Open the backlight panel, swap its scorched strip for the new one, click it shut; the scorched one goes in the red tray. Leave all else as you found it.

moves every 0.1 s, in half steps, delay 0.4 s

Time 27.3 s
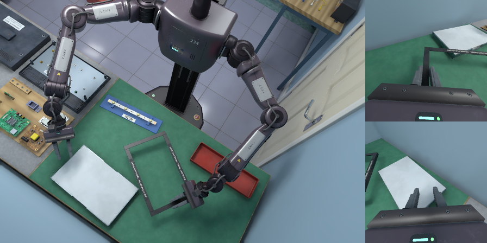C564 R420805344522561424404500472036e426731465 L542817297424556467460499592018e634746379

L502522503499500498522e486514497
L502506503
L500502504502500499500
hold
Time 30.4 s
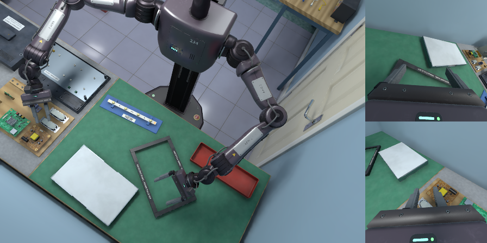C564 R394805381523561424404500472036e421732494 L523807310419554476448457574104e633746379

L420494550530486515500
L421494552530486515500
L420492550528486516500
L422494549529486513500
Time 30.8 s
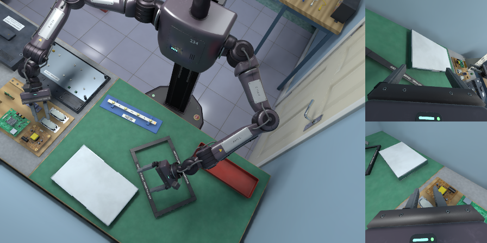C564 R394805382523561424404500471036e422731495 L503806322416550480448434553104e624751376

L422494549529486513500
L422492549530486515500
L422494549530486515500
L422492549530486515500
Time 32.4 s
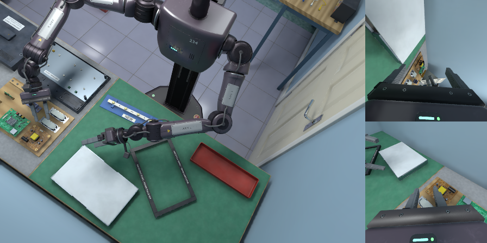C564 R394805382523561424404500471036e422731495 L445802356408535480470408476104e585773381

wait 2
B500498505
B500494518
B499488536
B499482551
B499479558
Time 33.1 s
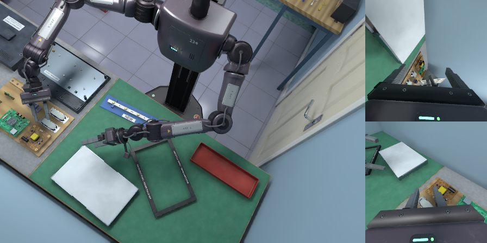C564 R394805382523561424404500471036e421731494 L446802356408534480470407476104e585773382

B499480557
B499483548
B500488534
B500495517
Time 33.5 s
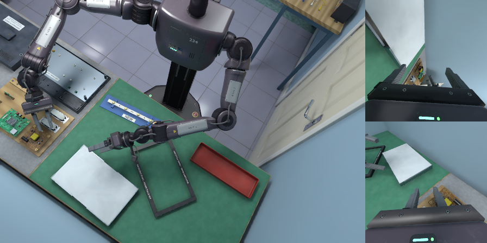C564 R401804369530561427407500462036e417731484 L455802348411534471473407474104e591773387

hold
hold
hold
hold
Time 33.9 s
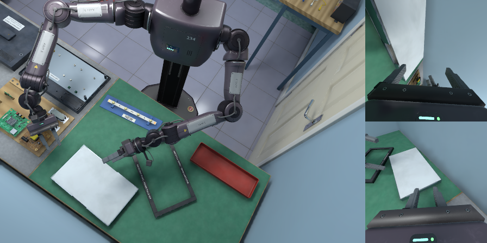C564 R413805350541561432414500448036e411731466 L469802338416534458477407470104e598773397

hold
hold
hold
hold
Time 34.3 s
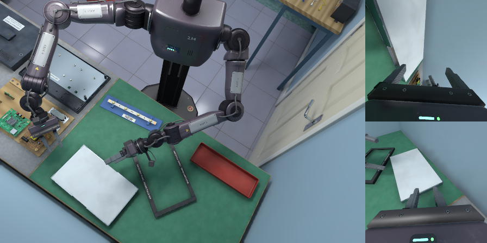C564 R413804350541561432414500448036e412731466 L470802338416534458477407470104e599773397

R505516501 L507518500
R506534499 L509538499500498500500
R506542499 L507548500
R506538499 L503542501
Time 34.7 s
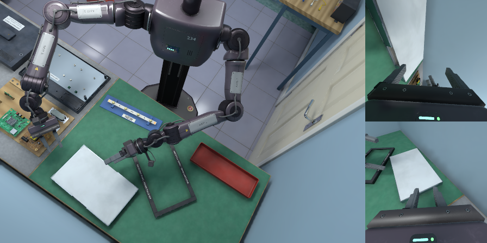C564 R413805349541561432414500448036e412731466 L469802338416534458477407470104e598773397

R505522501 L504530502
L504514502
R502496503 L504504502
hold
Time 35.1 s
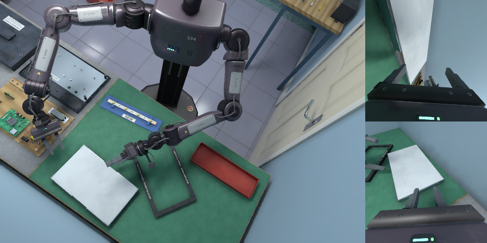C564 R414812349541561433414500448036e412734464 L470810337416535457477408469104e598775399

hold
L503498501
hold
hold
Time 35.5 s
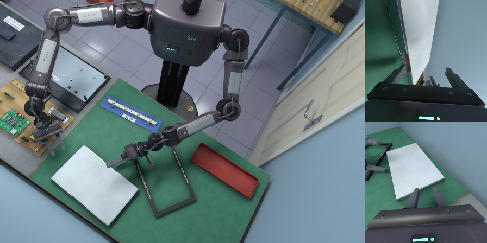C564 R414814349541561432414500448036e412735463 L470814338416534457477407470104e597777400

hold
hold
R504496502
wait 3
L491502496
L480506491
L472508489
L474510488
L475510489
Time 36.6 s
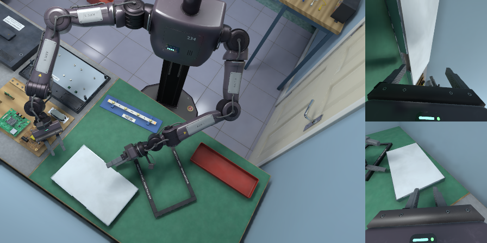C564 R414814349541561432414500448036e412735463 L470814337416535457477408469104e597777400

L479506489500500500460
L491490496500500500460
L499474503498500501460
L505466504
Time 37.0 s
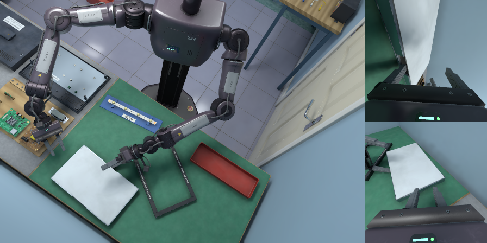C564 R414814349541561432414500448036e412735463 L465816335416535457477408469104e589776400

L505464504500500500460
L504478502500500500460
L502492503500500500460
L502498503500500500460
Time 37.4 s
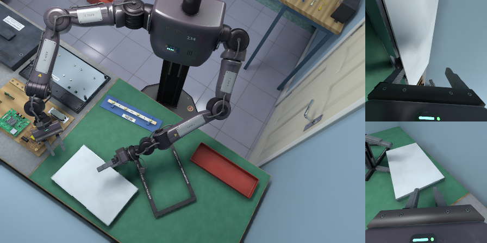C564 R414814349541561432414500448036e412735463 L461815333416534457477407470096e585775399

L502498503500500500460
L502498503500500500467
hold
hold
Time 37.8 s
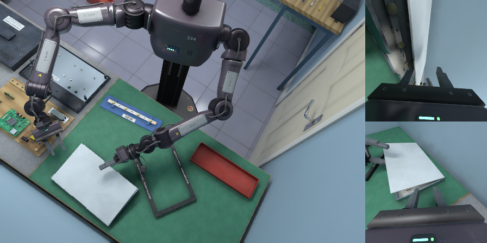C564 R414814349541561432414500448036e412735463 L462811334416534457477407470047e587774398

hold
hold
L504498502500500500500
hold
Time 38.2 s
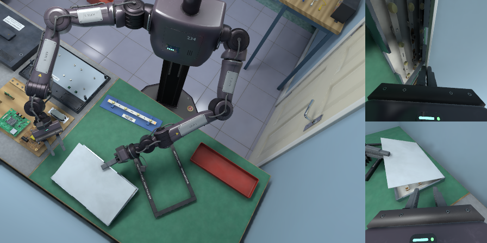C564 R414814349541561432414500448036e412735463 L462811334416534457477407470003e587774398

L503498501
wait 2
L503476501
L504452502
L509420504
L519402505
L535394507
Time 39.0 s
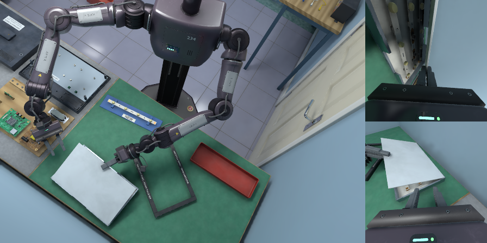C564 R414814349541561432414500448036e412735463 L462809334417535457477408469003e587774398

R505496501500498500500 L545398508e545466482
R522496489500494500500 L552402509e546464484
R539498476500490500500 L556404511
R561496458500484500500 L557404510
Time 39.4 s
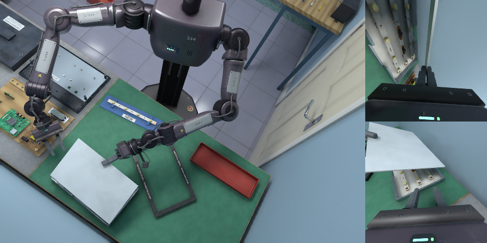C564 R414814349541561432414500448036e412735463 L464793334417535457477408469003e592770395

R577494446500480500500 L559404509
R586494441498478501500 L559404509
R587496443498478501500 L557404510
R587494443500478500500 L557406513
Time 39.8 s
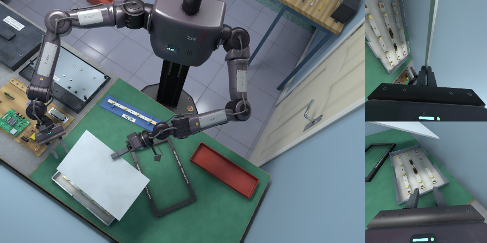C564 R420814345545561435418501443036e413735459 L476772336417535457477408469003e603763392

R585494444500478500500 L554410512
R578498451500478500500 L545426508
R566504458498480501500 L532446507
R546516472498488501500 L516470504
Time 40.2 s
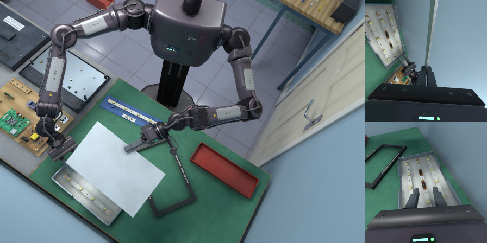C564 R438813331555561443428500430036e420737444 L488752338417535457477408469003e612755391

R530526484 L505488504
R513520495
R504510502
R500504504
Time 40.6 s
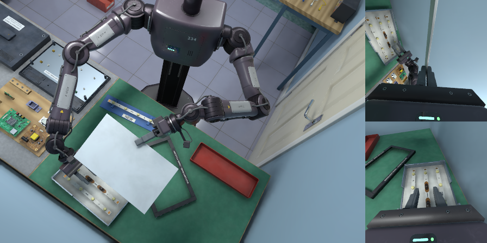C564 R455815320564561453441500419036e435742427 L497738339417535457477408469003e618748391

hold
hold
R503516505
R503536505
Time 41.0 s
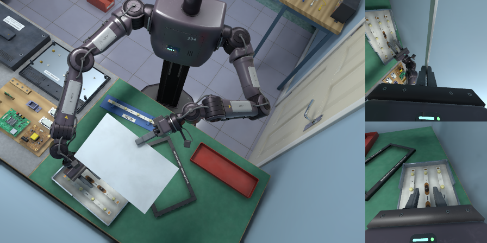C564 R456819319564561453441500420036e437745425 L496738339417535457477408469003e618748391

R503546505
R502542503
R503530505
R503516505
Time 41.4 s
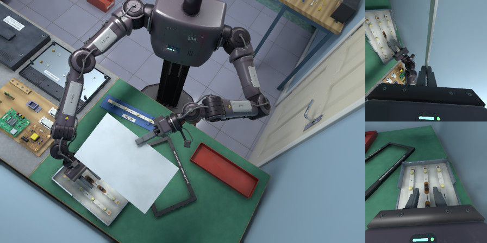C564 R456822319564561453441500419036e438746425 L496738339417535457477408469003e618748391

R502506508
hold
R502502508501500502500
R503502505501500502464
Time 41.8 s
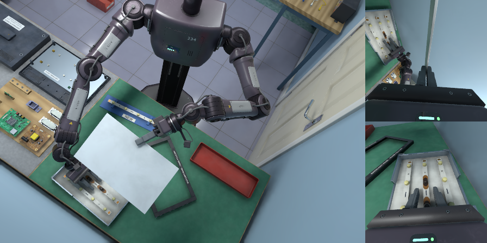C564 R456830318564561453441500419036e444754422 L496738339417535457477408469003e618748391

hold
hold
hold
hold
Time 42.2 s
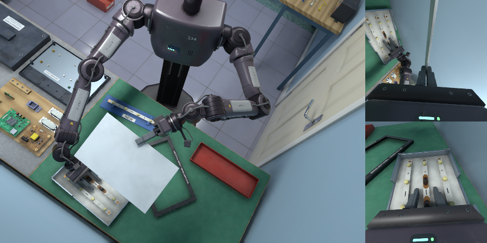C564 R456831319564561453441500419036e446756422 L497738339417535457477408469003e618748391

hold
hold
hold
R501500506496500505500
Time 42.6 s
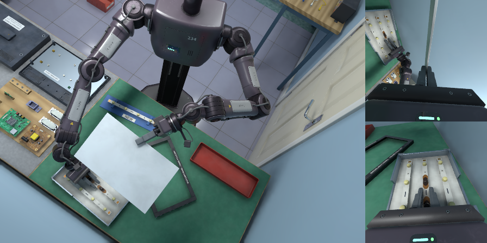C564 R456831318564561453441500419015e446756422 L497738339417535457477408469003e618748391

R504500507489500509500
R502498508488500512500
R502496508490500511500
R502488508492500507500
R504478507
R503464505
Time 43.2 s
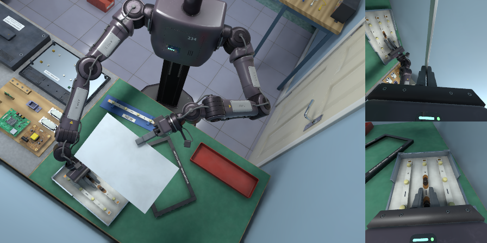C564 R456830318562561450441495420015e442754424 L497738339417535457477408469003e618748391

R503454505
R500442504
R502438503
R502444503
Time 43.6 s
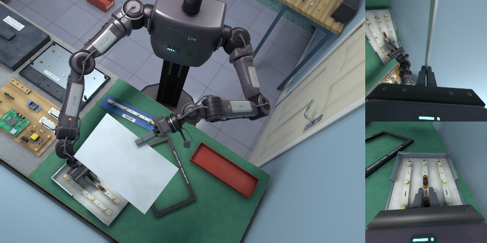C564 R456828319559561447441488420015e436748427 L496738339417535457477408469003e618748391

R502456503
R504474502
hold
R502498503
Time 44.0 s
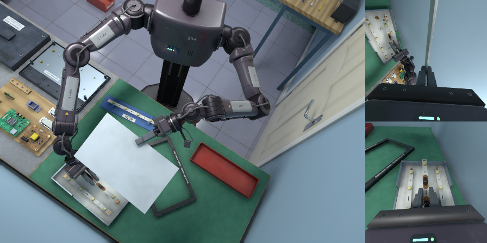C564 R456817319559561447441488420015e432741429 L496738339417535457477408469003e618748391

hold
hold
hold
B502504502
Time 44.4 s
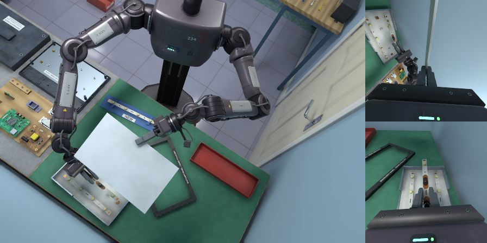C564 R456812319559561447441488420015e431738430 L496738339417535457477408469003e618748391

B506514508
B512528515
B518541522
B522549527
B522551528
B521548526
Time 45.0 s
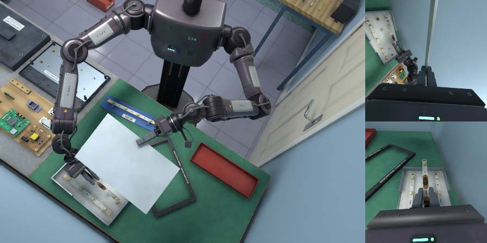C564 R458812317560560447442488420015e434738427 L498738338417535456477408469003e621748390

B517539522
B512527515
B505513507
hold
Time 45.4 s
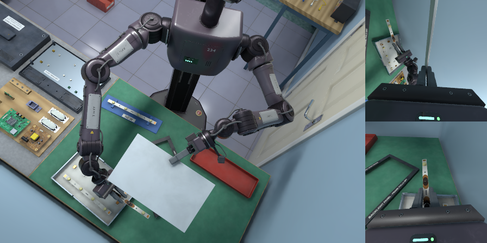C564 R493812298563561453449488415015e457738407 L531739321420535450480408467003e647748384

hold
hold
hold
hold
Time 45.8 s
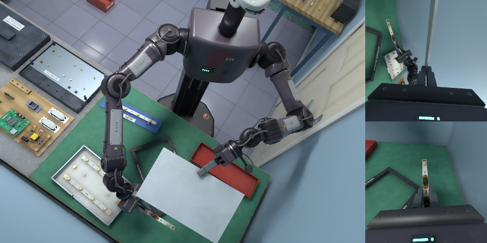C564 R513812288565561456453488413015e472737396 L551738314423534447482408466003e663748381

hold
hold
hold
hold
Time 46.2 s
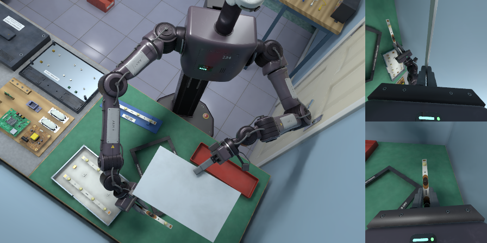C564 R511812289566561455452488413015e472738396 L548738314423535447481408467003e663748382

R521498515
R546500526502500499500 L504498502
R569502540502502499500
R584502550502502499500
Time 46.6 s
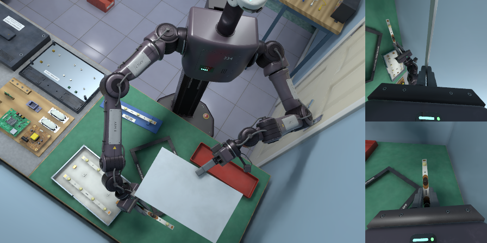C564 R512812289566561456452488413015e472738395 L549738314423535446482408466003e663748382

R592502557503502498500
R595502557503500498500
R597504556503500498500
R596504554
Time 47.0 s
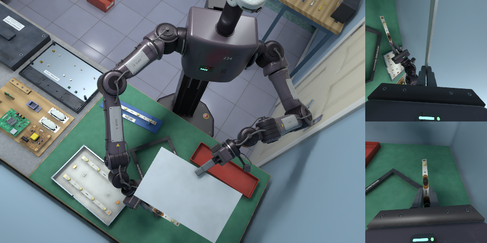C564 R520812294566561456452489413015e469736398 L549738314423535447481408466003e663748382

R597504556503502498500
R595504557503502498500
R595504557503500498500e524508478
R594504556503500498500e529508475
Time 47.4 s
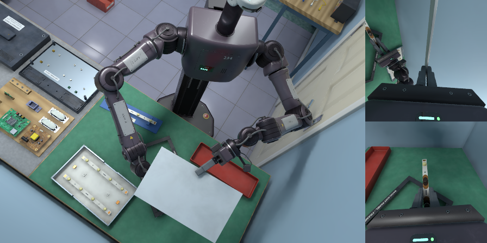C564 R543814307566561456451492413015e468735399 L549738314423535447481408467003e663748382

R594504556503502498500e532512476
R594506556e537512473
R594504556502502499500
R594504556503502498500
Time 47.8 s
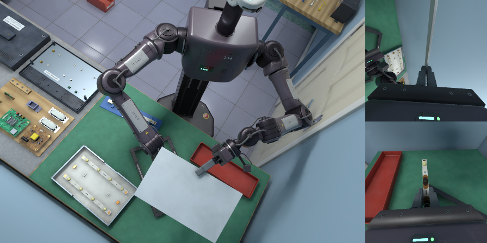C564 R564815319567561458450495414015e471736396 L549738314423535447481408467003e663748382

R593502554
R589508554502500499500
R573518545502502499500
R554532535502502499500
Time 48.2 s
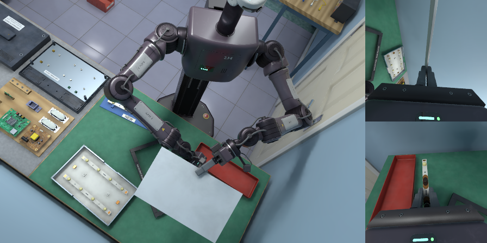C564 R583817329567561458449497414015e477738392 L549739314423535447481408466003e663748382

R528546520501500497500
R510550508e521526497
R499538503e515516498
R499524503500500500517e507512500
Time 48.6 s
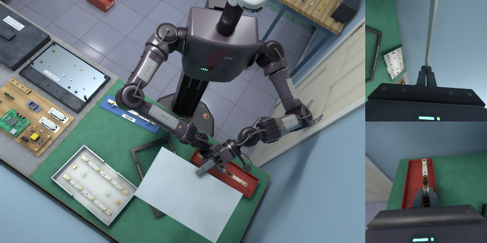C564 R602819340567561458448499415015e488743386 L550738314423535447482408467003e663748382

R499512503
hold
hold
hold
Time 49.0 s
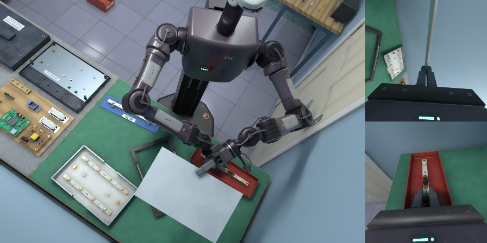C564 R606829342568561458448500415015e493749385 L550738314423535447482408466003e663748382

hold
hold
hold
hold
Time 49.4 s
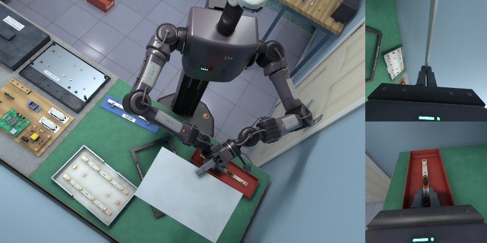C564 R606830342567561458447500415023e494750385 L550738314423535447482408467003e663748382

hold
R497500502
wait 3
R499476503
R498452504500500500504
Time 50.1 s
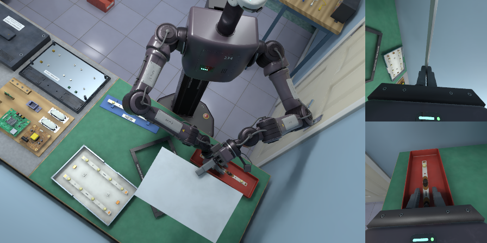C564 R605830342567561458447500415032e494750385 L550738314423535447482408467003e663748382

R485430509
R468424521500498500500
R441448538
R418480549500496500500
R407496556500496500500
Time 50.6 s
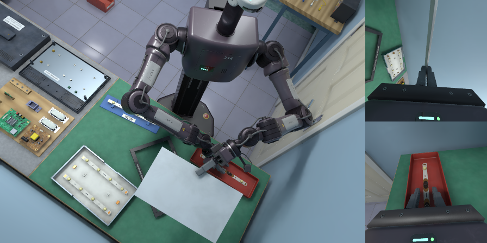C564 R605826342567561458448500415032e492747385 L550738314423535447482408467003e663748382

R407498556500496500500e422486561
R407500558e421484571
R408500557500496500500e423488581
R410500556e427500595
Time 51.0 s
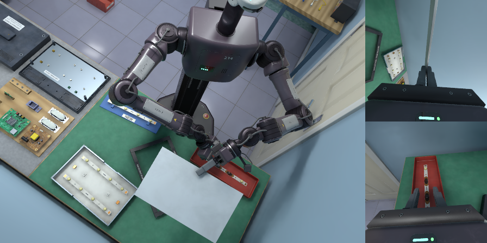C564 R593815349568561460449500414036e478740392 L550738314423535447482408467003e663748382

R409500555500498500500e431508611
R407500556500496500500
R408500557
R410498556500498500500
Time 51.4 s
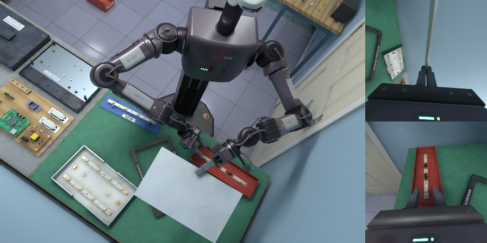C564 R573815361569561461451500413036e460737408 L549738314423535447481408467003e663748382

R410500556500496500500
R409500555
R409500555501496502500
R407502556
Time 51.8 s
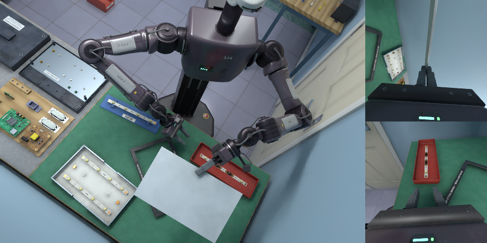C564 R552814374570561462453500412036e446737435 L549738314423535447481408467003e663748382

R407502556
R407500556500496500500
R407500556
R407500556503496501500
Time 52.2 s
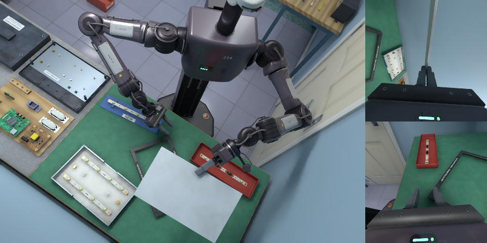C564 R532814386571561464455499411036e445736466 L549738314423535447481408467003e663748382

R409500555
R414504551500496500500e515480526
R425508545e509486511
R445518533e499492498
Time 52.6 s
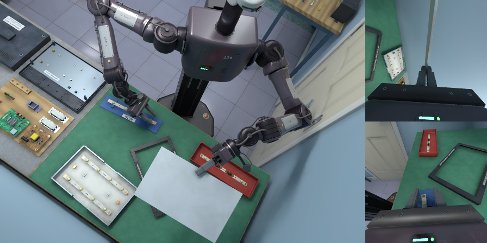C564 R512814398571561465457499410036e451731487 L549738314423535447481408467003e663748382

R468528521e493500488
R487524510
R498514504
R503506501
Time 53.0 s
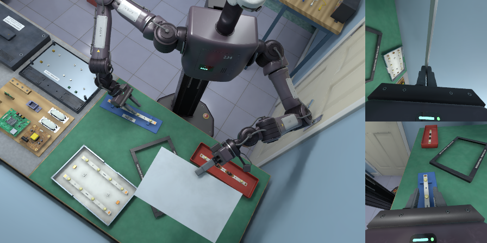C564 R493815409572561467459499409036e456726495 L549738314423535447481408467003e663748382

R503502501501500502500
hold
R502498503
hold
